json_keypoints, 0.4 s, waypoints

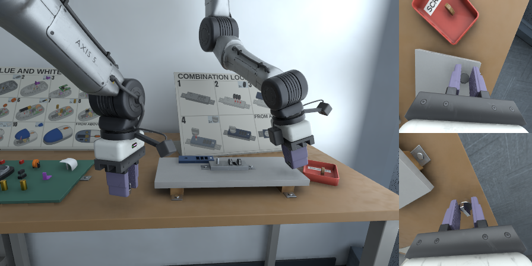R 115 -155 48, 0 0 -100, 40 -92 0, 25. L 362 156 74, 21 24 -95, 69 -72 -3, 20. Base. Camera 480 -409 275, -56 78 -26, 81 59 3
{"right": {"points": [115.1, -155.8, 168.3, 106.0, -134.5, 48.4, 124.2, -176.0, 48.2]}, "left": {"points": [336.4, 126.5, 187.7, 375.4, 141.1, 73.4, 347.6, 170.0, 74.6]}, "base": [0.0, 0.0, 0.000]}

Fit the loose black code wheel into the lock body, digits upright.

{"right": {"points": [115.6, -155.2, 168.7, 111.3, -145.2, 48.8, 119.7, -164.3, 48.7]}, "left": {"points": [386.0, 174.3, 180.8, 373.9, 151.1, 63.3, 360.5, 166.0, 63.4]}, "base": [-0.4, 0.5, 0.000]}
